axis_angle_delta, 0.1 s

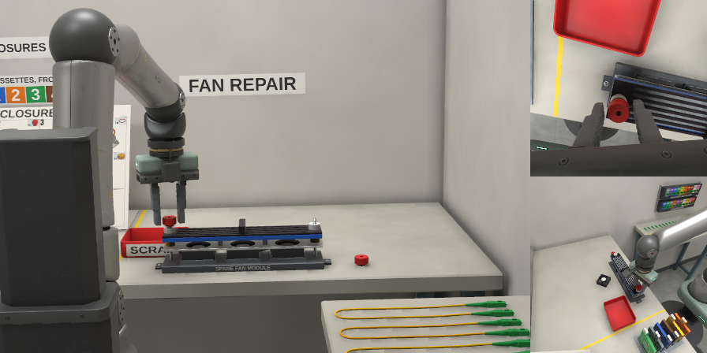R 464 -85 98, 0 0 -100, 30 -95 0, 34. Camera -1164 -250 501, 98 -1 -20, -2 -100 -2

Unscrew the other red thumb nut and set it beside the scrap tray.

position: 0.0 0.0 0.0; rotation: -0.04 -0.01 -1.00 1.1
